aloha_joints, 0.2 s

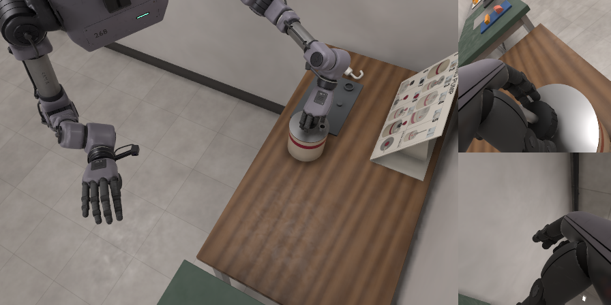R joints -6 9 136 152 36 -158, 525 -238 465, 83 -30 -46, 49 0 87, 96, tips 15 -12 123, 26 105 124, 5 106 125, -16 106 122, -40 102 103. L joints -4 47 94 79 -71 -65, 397 436 171, -1 1 -100, -47 88 1, 57, tips 15 -11 124, 24 -83 125, 5 -82 125, -11 -41 61, -27 -38 55. Torso joints 607. Base. Camera 960 -143 1240, -48 22 -85, 51 86 -7
[-0.076, 0.813, 1.638, 1.377, -1.237, -1.135, 0.59, 0.015, -0.011, 0.124, 0.024, -0.083, 0.125, 0.005, -0.082, 0.125, -0.011, -0.041, 0.061, -0.027, -0.038, 0.055, -0.113, 0.163, 2.370, 2.656, 0.625, -2.760, 1.00, 0.015, -0.012, 0.123, 0.026, 0.105, 0.124, 0.005, 0.106, 0.125, -0.016, 0.106, 0.122, -0.040, 0.102, 0.103, 0.607, 0.000, 0.000, 0.000]

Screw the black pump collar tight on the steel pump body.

[-0.269, 0.841, 1.809, 1.132, -0.889, -0.550, 0.59, 0.016, -0.011, 0.124, 0.024, -0.083, 0.125, 0.005, -0.083, 0.126, -0.012, -0.040, 0.065, -0.027, -0.037, 0.059, -0.112, 0.161, 2.369, 2.652, 0.625, -2.761, 1.00, 0.015, -0.012, 0.123, 0.026, 0.105, 0.124, 0.005, 0.106, 0.125, -0.016, 0.106, 0.122, -0.040, 0.102, 0.103, 0.607, 0.000, 0.000, 0.000]
